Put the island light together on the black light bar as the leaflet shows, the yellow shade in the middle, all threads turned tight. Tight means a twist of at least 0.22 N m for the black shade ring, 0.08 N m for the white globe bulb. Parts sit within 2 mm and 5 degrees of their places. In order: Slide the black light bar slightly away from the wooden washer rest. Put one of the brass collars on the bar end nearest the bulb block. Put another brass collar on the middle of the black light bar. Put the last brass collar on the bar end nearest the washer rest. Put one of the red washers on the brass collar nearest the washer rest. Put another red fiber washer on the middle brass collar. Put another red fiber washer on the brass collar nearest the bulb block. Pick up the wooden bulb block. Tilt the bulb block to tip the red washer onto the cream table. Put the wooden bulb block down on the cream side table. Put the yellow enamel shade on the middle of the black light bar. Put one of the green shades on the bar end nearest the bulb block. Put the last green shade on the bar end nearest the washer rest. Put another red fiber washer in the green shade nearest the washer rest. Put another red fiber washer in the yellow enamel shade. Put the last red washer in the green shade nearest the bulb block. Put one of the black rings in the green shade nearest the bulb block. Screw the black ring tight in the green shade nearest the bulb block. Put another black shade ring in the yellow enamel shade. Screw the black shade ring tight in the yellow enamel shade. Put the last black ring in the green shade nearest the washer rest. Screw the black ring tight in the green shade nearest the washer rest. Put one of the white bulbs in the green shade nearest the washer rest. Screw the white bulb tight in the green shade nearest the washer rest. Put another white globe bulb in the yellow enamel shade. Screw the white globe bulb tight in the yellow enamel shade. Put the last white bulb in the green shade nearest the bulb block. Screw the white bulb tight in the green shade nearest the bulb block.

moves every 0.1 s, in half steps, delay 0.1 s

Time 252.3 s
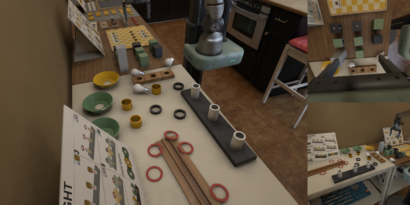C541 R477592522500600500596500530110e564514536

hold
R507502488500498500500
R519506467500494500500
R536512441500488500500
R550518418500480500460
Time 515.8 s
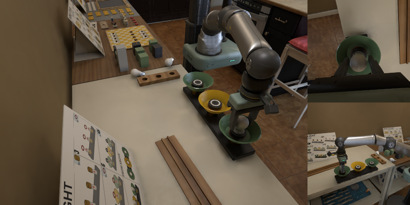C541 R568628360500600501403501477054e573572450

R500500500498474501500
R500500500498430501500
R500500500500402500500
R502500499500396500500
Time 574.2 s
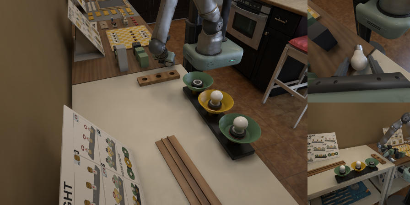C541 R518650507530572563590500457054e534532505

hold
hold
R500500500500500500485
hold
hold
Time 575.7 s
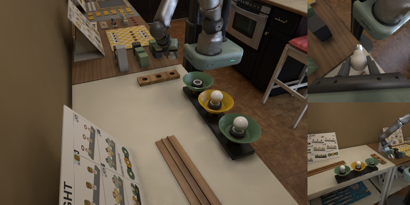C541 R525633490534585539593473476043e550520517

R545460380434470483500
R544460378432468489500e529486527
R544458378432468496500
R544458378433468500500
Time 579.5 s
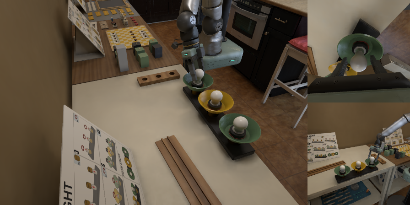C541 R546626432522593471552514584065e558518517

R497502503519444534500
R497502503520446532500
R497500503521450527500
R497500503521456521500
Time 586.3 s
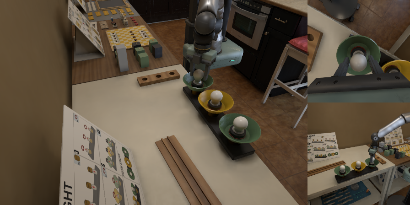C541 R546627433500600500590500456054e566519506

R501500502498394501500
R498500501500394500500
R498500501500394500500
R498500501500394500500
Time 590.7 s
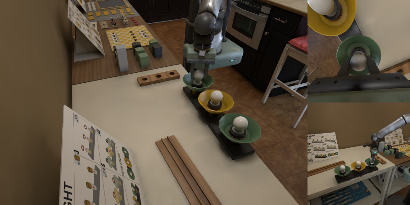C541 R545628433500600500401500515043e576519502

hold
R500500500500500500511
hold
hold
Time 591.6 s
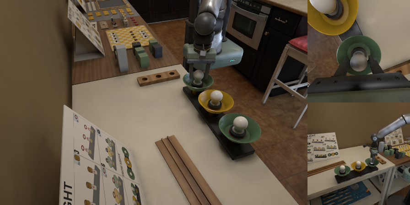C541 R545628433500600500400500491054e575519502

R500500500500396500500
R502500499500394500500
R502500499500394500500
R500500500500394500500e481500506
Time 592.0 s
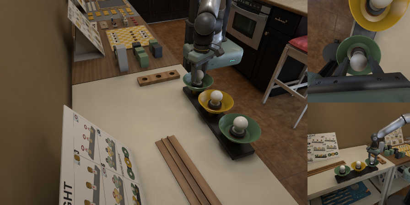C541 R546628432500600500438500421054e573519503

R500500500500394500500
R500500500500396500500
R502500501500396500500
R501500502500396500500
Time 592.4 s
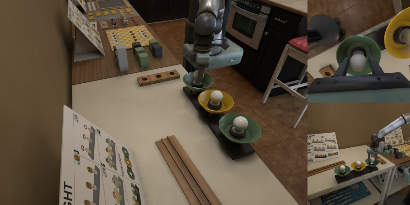C541 R546628432500600500515500401054e569519504

R499500502500396500500
R498500501500394500500
R500500500500394500500
R500500500500396500500
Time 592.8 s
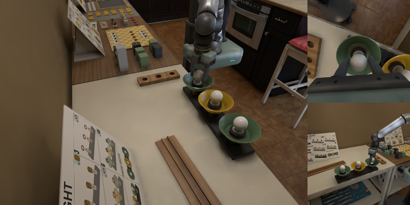C541 R546628433500600500582500443054e567519505

R501500502500396500500
R498500501500394500500e481502508
R498500501500394500500
R498500501500396500500
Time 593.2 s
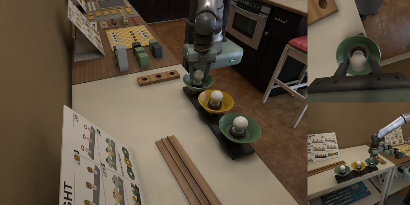C541 R545628433500600500598500521054e563520507

R500500500498396501500
R500500500500394500500
R500500500500394500500
R499500498500394500500
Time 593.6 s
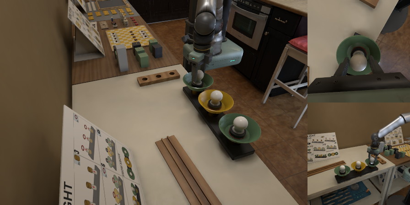C541 R545628433500600500552500586054e560520507

R498500499500402500500e476502505
R499500498500440500500
hold
hold
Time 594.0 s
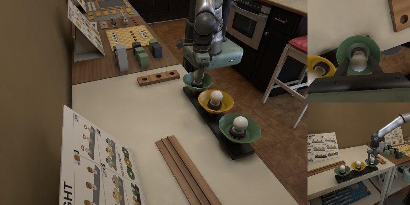C541 R545628433500600500497500600054e557520508

hold
R501500502500500500486
hold
hold
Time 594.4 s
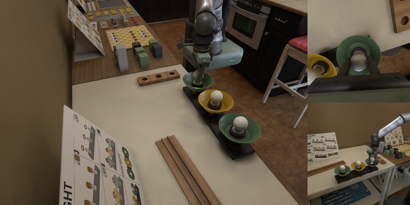C541 R545628433500600500497500600043e557520508

hold
R500500500500508500495
R500500500500546500500
R500500500500586500500
R501500502500602500500
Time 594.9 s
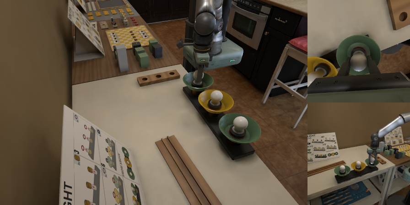C541 R545628433500600500522500598043e559520507

R501500502500604500500
R501500502500604500500
R501500502500604500500
R502500499500606500500
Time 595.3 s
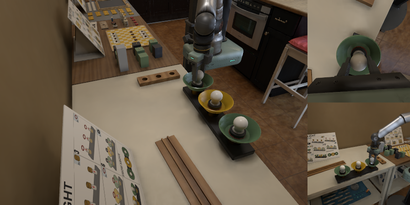C541 R545628433500600500585500552043e563519507

R502500499500606500500
R502500499500604500500
R502500499502604499500
R502500499502606499500
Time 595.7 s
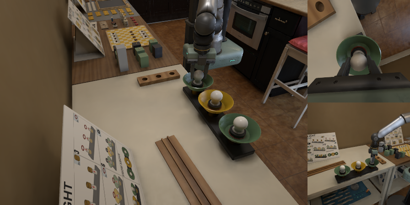C541 R545628433500600500596500473043e567519505

R502500499500606500500e506500498
R502500499500604500500
R502500499500604500500
R501500498500606500500
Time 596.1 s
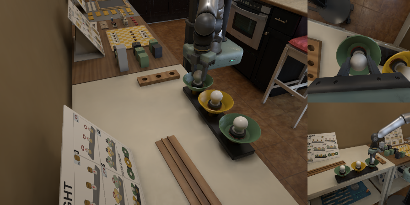C541 R546628433500600500546500411043e569519504

R501500498500606500500
R501500498500604500500
R501500498499604498500
R499500498499606498500
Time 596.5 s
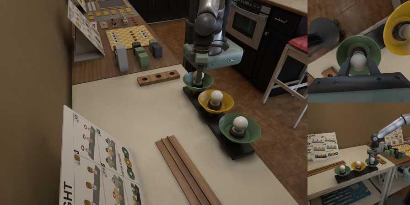C541 R546628433500600500467500406043e572519503

R499500498500606500500
R499500498502604499500
R499500498502606499500
R499500498500604500500
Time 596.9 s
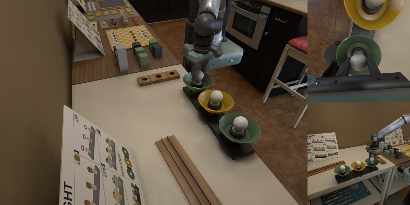C541 R545629433500600500409500459043e575520502

R499500498499598498500e505502496
R499500498499560498500
R499500498499520498500
hold
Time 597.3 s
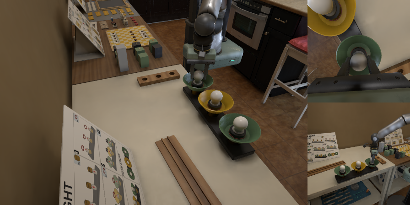C541 R545629433500600500401500515043e576520501

hold
R499500498499498498511
hold
hold
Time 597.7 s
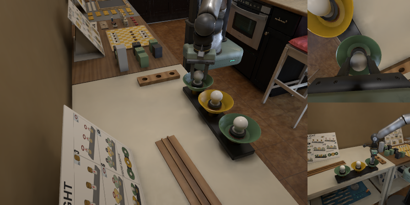C541 R545629432500600500401500516054e576520501

hold
R500500500500474500500
R500500500500428500500
R500500500500398500500
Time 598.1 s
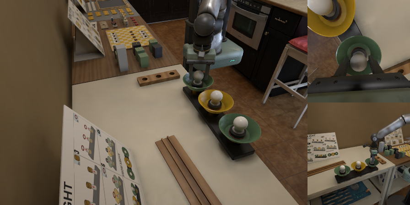C541 R545629432501600500400501499054e575520501

R500500500500390500500
R502500499498390501500
R502500499498388501500
R501500502500388500500
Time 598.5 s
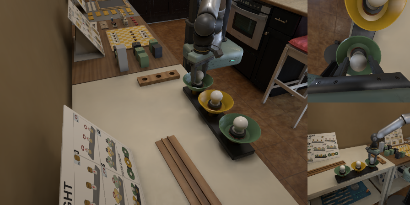C541 R546629432500600500434500425054e573519503

R501500502500390500500
R501500502500390500500
R500500500500390500500
R500500500500388500500e479500506
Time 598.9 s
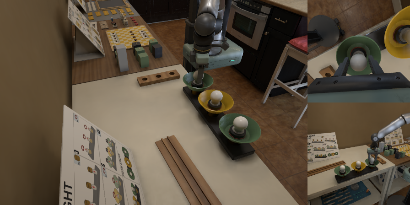C541 R546629433500600500514500401054e570519504

R501500502500388500500
R499500502500388500500
R500500500500388500500
R500500500500390500500
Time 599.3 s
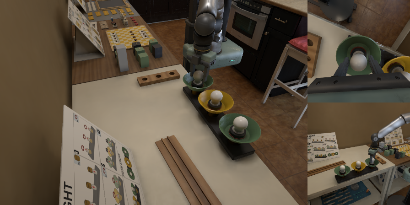C541 R546629433500600500585500447054e566519505

R500500500500390500500
R498500501498388501500
R498500501498388501500
R500500500500390500500
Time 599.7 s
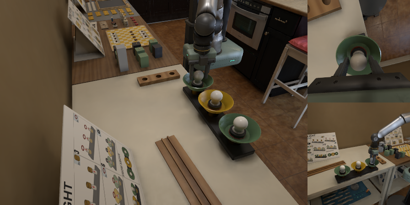C541 R545629433500600499595500530054e563520506

R500502500500390500500e478504505
R498500501500390500500
R498500501498388501500
R499500498498414501500
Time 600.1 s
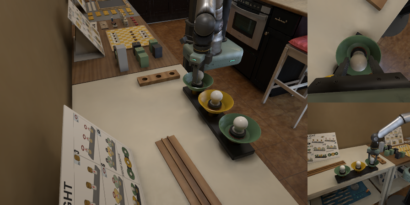C541 R545629433501600500539500592054e559520508

R500500500500460500500
hold
hold
hold
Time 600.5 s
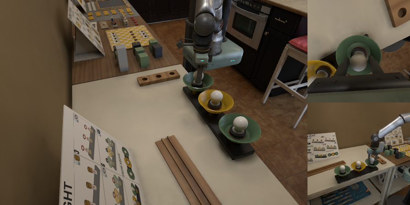C541 R545629433501600500511500599054e558520508

R500500500500502500486
hold
hold
R500500500500500500495
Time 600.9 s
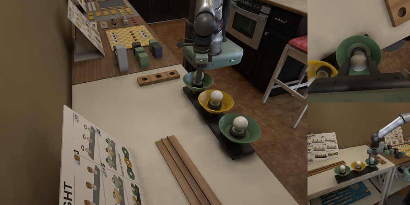C541 R545629433501600500512500599043e558520508

R500500500500526500500
R500500500500570500500
R501500502500600500500
R501500502500610500500
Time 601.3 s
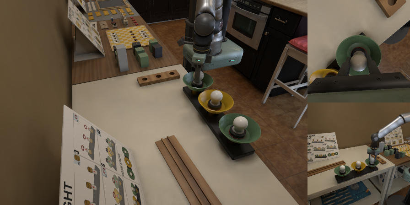C541 R545629433501600499556500583043e561520507

R502500501502612499500
R502500499502612499500
R502500499502612499500
R502500499502610499500e507500496
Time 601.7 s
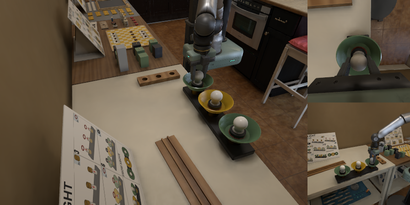C541 R545629433500600500599500511043e565520506

R502500499500610500500
R502500499499610498500
R502500499499610498500
R501500498499612498500
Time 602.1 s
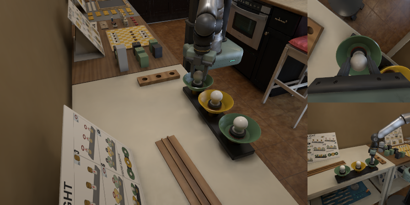C541 R546629433500600500574500432043e567519505

R501500498499612498500
R501500498499612498500
R501500498500610500500
R499500498500610500500
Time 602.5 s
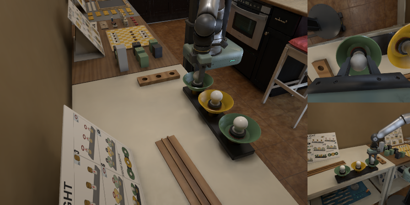C541 R546629433500600500496500400043e571520503

R499500498500610500500
R499500498500612500500
R499500498500594500500
R499500498500560500500
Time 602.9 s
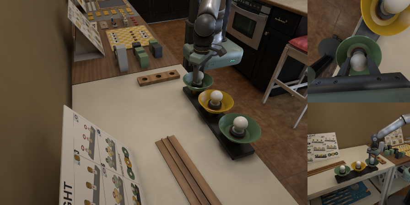C541 R546629433500600500425500434043e574520502

R499500498500538500500e496500499
R499500498500532500500
R499500498499532498500
R499500498500534500500
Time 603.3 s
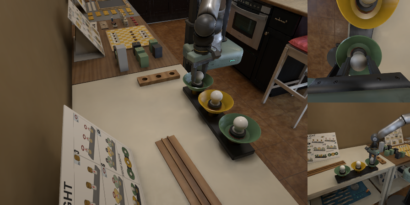C541 R546629432501600500411500455044e574520502

R498500501500536500500
R498500501500536500500
R498500501500530500500
R499500498500522500500
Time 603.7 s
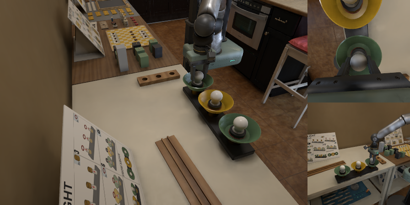C541 R546629433501600500403501477044e575520502

R500500500500516500500
R498500501500514500500
R498500501500514500500
R500500500500514500500
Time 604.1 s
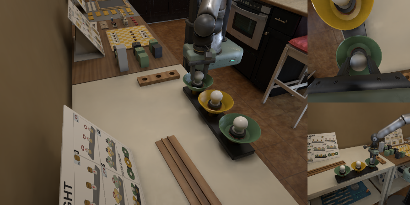C541 R545629433501600500401501486043e575520501

R499502498500520500500
R499502498500528500500
R498502501500526500500
R498500501500516500500
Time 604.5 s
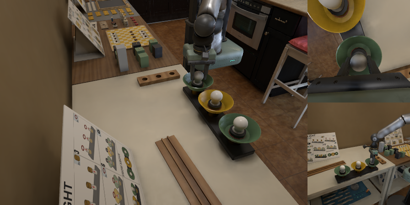C541 R545629432501600500400501501044e576520501

hold
hold
R500500500500502500511
hold
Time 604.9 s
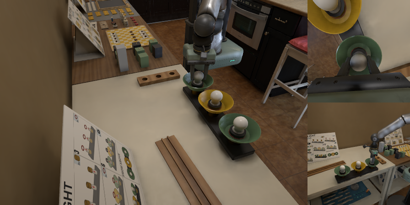C541 R545629433501600500400501503043e576520501

hold
hold
R500496500
R500476500
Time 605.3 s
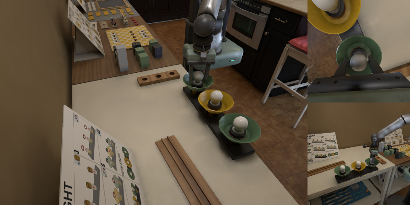C541 R545629433501600500400501504054e576520501

R500450500
R501426504
R504412511
R509406529
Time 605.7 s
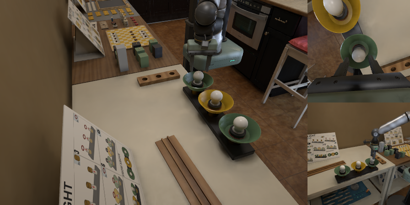C541 R546614434501600500400501504054e577517510

R510410541
R510428539
R508452527
R505478515
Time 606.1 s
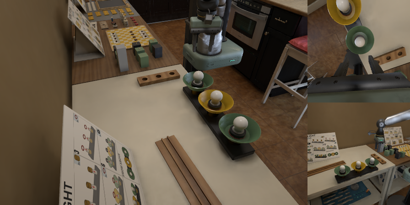C541 R548598442501600499400501504054e578513523

hold
R500500500
hold
hold
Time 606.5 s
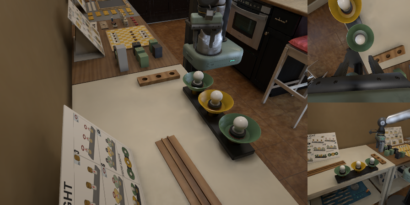C541 R548597442501600500400501504054e578513524

hold
hold
hold
hold
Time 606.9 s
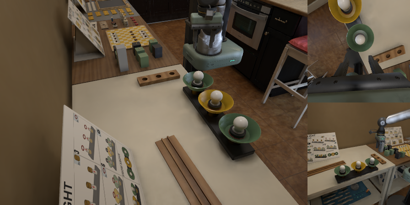C541 R548597442501600500400501504054e578513524

hold
hold
hold
hold
